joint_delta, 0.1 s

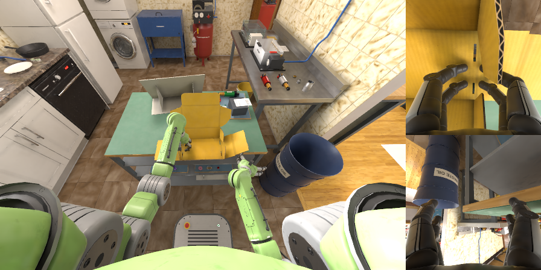R joints -12 -45 39 97 116 74 132, 429 -281 828, 59 -50 -64, 65 76 0, 126, tips 18 -74 147, 18 74 146, -18 74 147, -18 -74 147. L joints -9 2 43 57 45 -127 -34, 530 124 825, 1 0 -100, -4 100 0, 20, tips 19 18 144, 18 -18 144, -18 -18 144, -18 18 144. Torso joints 722. Base. Head 0 54. Camera 101 -2 1559, 58 0 -81, 0 -100 0

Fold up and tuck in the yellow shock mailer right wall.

R500500501500500501499500i500500500m500500500r500499500 L501498501500500500499529t500516504i500486503m500486503r500514503
